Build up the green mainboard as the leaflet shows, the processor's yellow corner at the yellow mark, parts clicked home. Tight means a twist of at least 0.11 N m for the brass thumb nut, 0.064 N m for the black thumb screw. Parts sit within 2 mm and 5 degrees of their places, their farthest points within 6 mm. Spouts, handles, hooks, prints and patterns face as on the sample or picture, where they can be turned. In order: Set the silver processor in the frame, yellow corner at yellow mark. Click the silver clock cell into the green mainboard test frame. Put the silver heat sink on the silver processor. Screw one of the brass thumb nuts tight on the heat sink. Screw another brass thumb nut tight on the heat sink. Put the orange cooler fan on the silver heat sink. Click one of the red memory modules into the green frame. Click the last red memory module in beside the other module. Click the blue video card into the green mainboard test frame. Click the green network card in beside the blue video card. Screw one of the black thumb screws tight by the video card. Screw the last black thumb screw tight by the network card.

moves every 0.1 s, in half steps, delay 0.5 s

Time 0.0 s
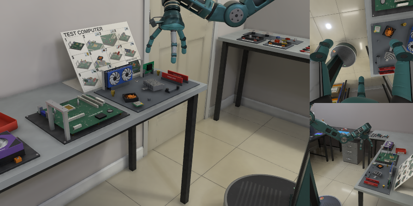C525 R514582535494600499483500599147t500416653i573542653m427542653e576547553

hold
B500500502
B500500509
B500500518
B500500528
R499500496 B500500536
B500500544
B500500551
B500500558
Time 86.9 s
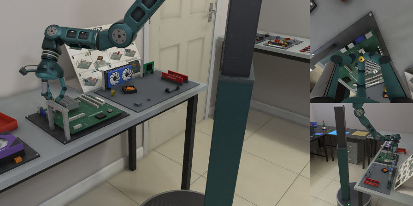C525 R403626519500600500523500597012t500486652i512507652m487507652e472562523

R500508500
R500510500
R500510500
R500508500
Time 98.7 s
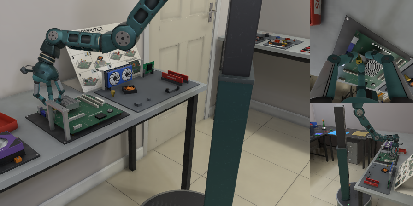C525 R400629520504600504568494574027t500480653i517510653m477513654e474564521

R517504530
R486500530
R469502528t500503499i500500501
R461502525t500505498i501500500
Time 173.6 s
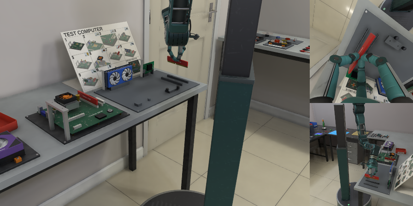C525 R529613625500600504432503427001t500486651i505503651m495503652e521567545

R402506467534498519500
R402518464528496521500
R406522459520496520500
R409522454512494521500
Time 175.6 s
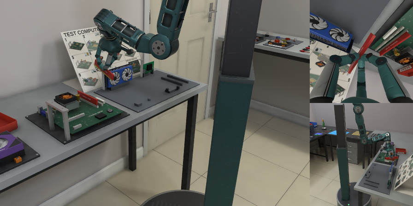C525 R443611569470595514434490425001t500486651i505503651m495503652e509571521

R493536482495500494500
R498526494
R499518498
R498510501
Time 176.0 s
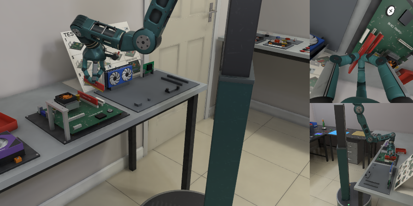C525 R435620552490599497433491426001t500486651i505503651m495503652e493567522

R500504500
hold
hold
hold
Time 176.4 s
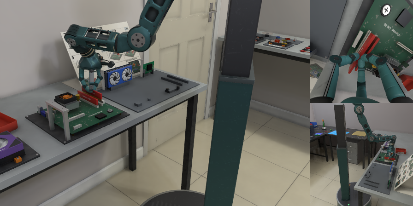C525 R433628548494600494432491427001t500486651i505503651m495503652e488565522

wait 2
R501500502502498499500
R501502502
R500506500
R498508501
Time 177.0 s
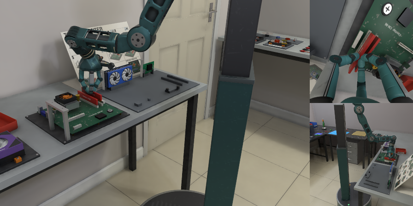C525 R433629548494600494433491427001t500486651i505503651m495503652e488565522

R498508501
R500508500
R500508500
R500510500m529483474
R498500501
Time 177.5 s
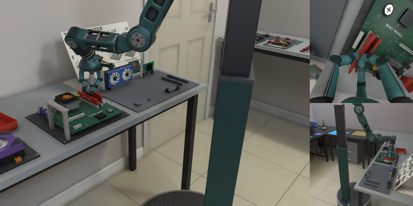C525 R433630548495600494433492426001t500486651i505503651m495503652e488565522

hold
hold
hold
hold
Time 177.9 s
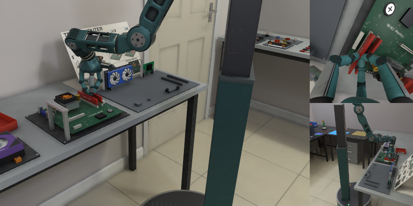C525 R433631548494600494433492426001t500486651i505503651m495503651e488565522

hold
R500506500
R500512500
R498516501
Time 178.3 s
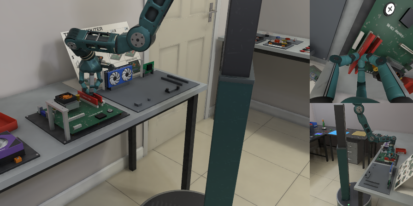C525 R433631548495600494433492426001t500486651i505503651m495503651e488565522

R498518501
R498522501
R498526501
R498528501
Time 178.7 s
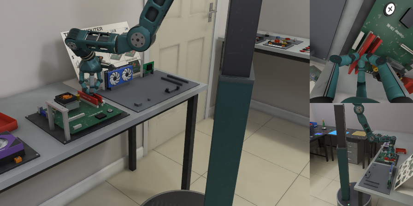C525 R433631548494600494433492426001t500486651i505503651m495503651e488565522

R500526500
R500520500499500498500
R500514500
R500508500
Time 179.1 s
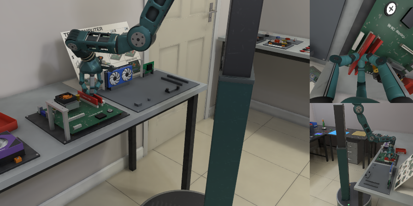C525 R433632548494600495433492426001t500486651i505503651m495503651e488564522

R500502500
hold
R500502500
hold
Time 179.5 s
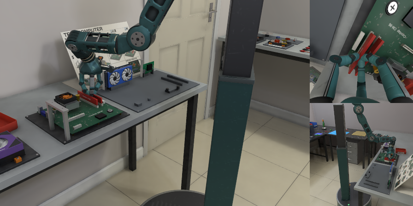C525 R433632548494600495433492426001t500486651i505503651m495503651e487564522

hold
Rt500512494i484491489m516491489
Rt500499500i499500500m501500500
Ri501500500m499500500
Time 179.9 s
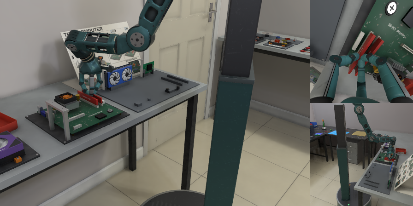C525 R433632548495600494433492426001t500486651i505503651m495503651e488565522

Rt500499500i501501500m499501500
Rt500499499i501501499m499501499
hold
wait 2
R501496502
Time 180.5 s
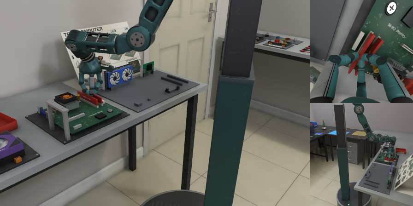C525 R433632548495600494433492426004t500483651i507504652m494504652e488564522

R501486502
R503478503t500501500
R503476503
R503480500t500500501i505503501m495503501
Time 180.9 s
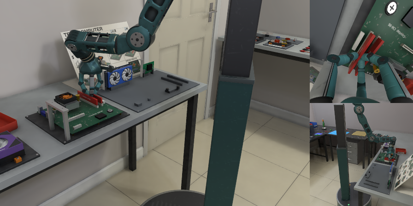C525 R433632548495600494433492426006t500482651i507504651m493504651e488565522

R500486500m494503501
Rt500501501i505503501
R498498501t500502501
hold
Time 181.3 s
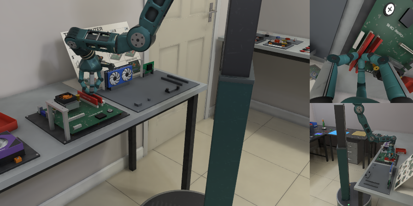C525 R433629548495600494433492426007t500483650i508505651m492505651e488565522

hold
hold
hold
R498484504501504502500t500494500i505503500m495503500
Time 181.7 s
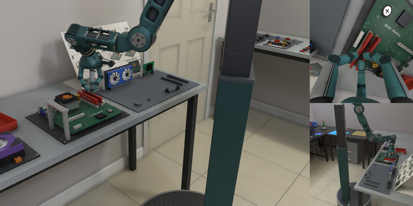C525 R434627549495600494433492426014t500483652i513507652m487507652e489565522

R495470509504510507500t500488500i510506500m490506500
R488466526508524522500t500484500i514508500m486508500
R481468542511536535500t500483500i516509500m484509500
R479472549509544542500
R477476548509546545500
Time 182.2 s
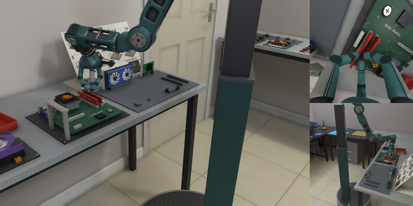C525 R434626549495600494433492426015t500484652i514508652m486508652e489565522

R479478546506546545500
R479478546504546546500
R482478547500544547500
R485480547497544547500
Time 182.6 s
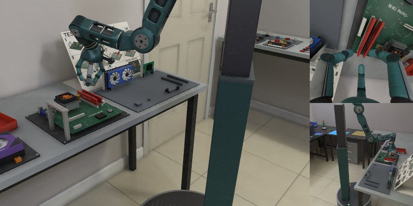C525 R430619556475597504421482441050t500466652i529517652m471516652e492566523

R485478547495544546500
R488478544490542547500
R489476546486542548500
R493476545482542547500
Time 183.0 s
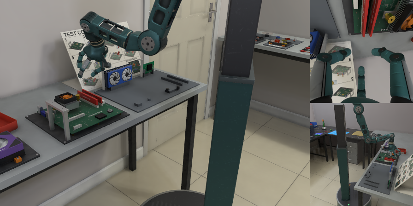C525 R424613567448583521416455469059t500462652i533519652m467519652e498568524

R495472544478540545500
R496470542472540542500
R501470541466540537500
R505470540463538534500
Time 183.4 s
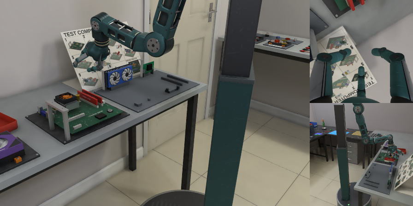C525 R420608578431562537432426499059t500462652i533519652m467519652e504570524

R510468536460538531500
R514468532459538532500
R519468529458536530500
R522468526457536526500
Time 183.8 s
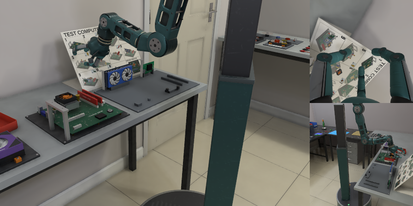C525 R419601587427547550465412532059t500462652i533519652m467519652e507570525

R524468522454538520500
R527468519452538514500
R530470517451540510500
R533470514450540506500
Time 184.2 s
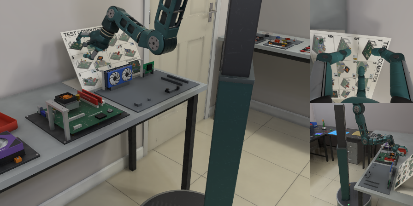C525 R422594595431546556500423563059t500462652i533519652m467519652e507570529

R533472511449540501500
R535472510451540497500
R538476508452542493500
R536478506453544490500
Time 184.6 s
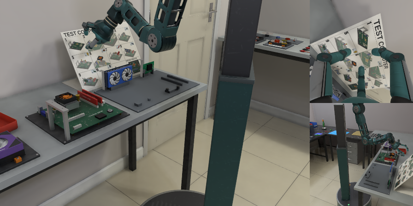C525 R428587600441558556530451582059t500462652i533519652m467519652e507569533

R537482503453544487500
R541486502453544485500
R543496501456544482500
R541508499458544481500
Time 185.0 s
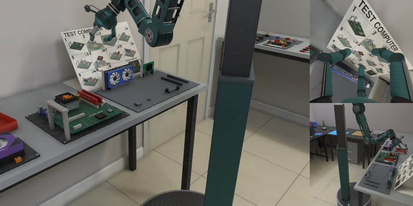C525 R436582602457578546556483581059t500462652i533519652m467519652e504566541

R541532497461544478500
R539556496465540480500
R527582498477526485500
R512596498491510492500
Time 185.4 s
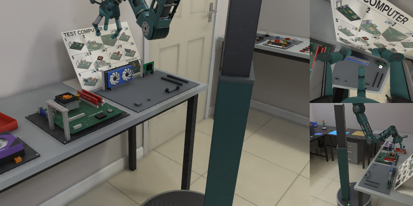C525 R445579602478594526579501561060t500462652i533519652m467519652e501561550

R503590497
R502574499
R500554500501500502500
R500538500
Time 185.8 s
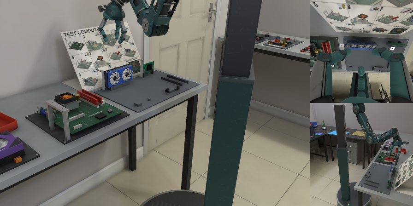C525 R454588601498600502594502533060t500462652i533519652m467519652e501559554

R500528500
R500520500
R500510500
hold
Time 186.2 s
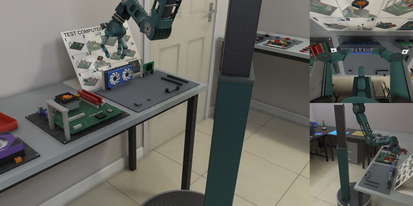C525 R455606601500600500595500531060t500462652i533519652m467519652e503562550

R499500498
hold
R500500500
hold
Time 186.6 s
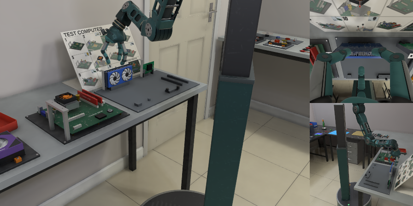C525 R455612601500600500595500531060t500462652i533519652m467519652e504563549

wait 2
R501506502
R501514502
R501522502499502498500
R501528502
R500530500
R500530500
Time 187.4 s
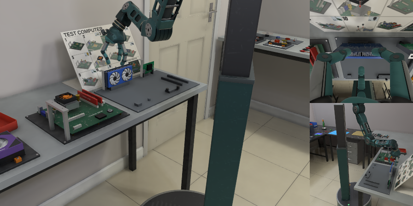C525 R455612601499600500595500531060t500462652i533519652m467519652e504563549

R500524500
R500516500
R500508500
hold
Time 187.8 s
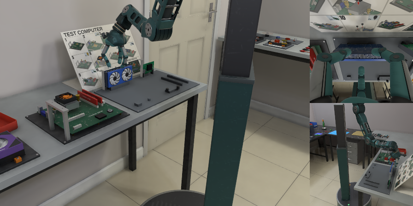C525 R456617601500600500595500530060t500462652i533519652m467519652e504563549

hold
Rt500502500i498499500m502499500
Rt500508500i493496500m507496500
Rt500512500i490494500m510494500
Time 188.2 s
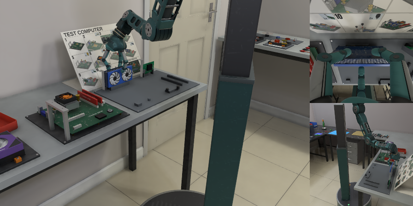C525 R456622601500600500595500530060t500462652i533519652m467519652e504563549

Rt500512500i490494500m510494500
Rt500510500i491495500m509495500
Rt500505497i492495496m510495495
Rt500515492i480489489m523487487
Rt500523486i471483480m533481477
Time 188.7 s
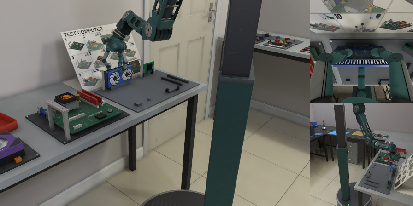C525 R456622601500600500595500530051t500467652i530517652m470517652e504563549

Rt500520490i476486485m529483482
R500494500t500515493i480489489m527485485
R498490501t500517491i477487486m530482481
R498484501t500520489i474486483m533481477
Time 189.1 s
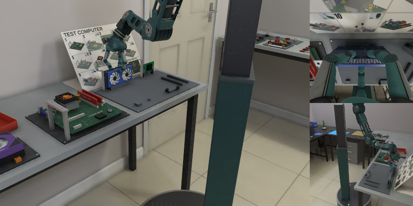C525 R456622601500600500595500530036t500474652i522513652m475514653e504563549

R498480501t500523487i471484480m536479474
R500482500t500523487i470483479m535480476
R502484499
R502488499
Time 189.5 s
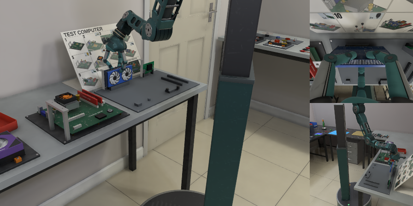C525 R456622601500600499595500530032t500477650i520512650m476514652e504563549

Rt500522488
hold
hold
R499480496
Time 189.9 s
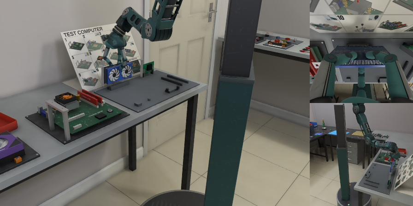C525 R456618602500600500595500530031t500478649i519511650m476514652e504563549

R495460488
R488446463
R482442434
R475454411
R471472399499500498500
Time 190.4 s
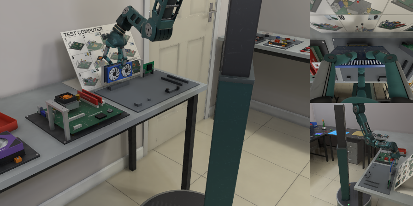C525 R456617601500600500595500530031t500478649i519511650m476514652e504563549

R469486398
R469494398499500498500
R469498398
R468498396499500498500
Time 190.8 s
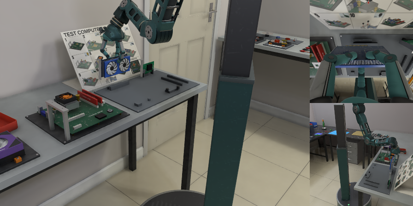C525 R453607594500600500595500530031t500478649i519511650m476514652e504565544

R468498396
R469498398
R469498398
R468500396499500498500
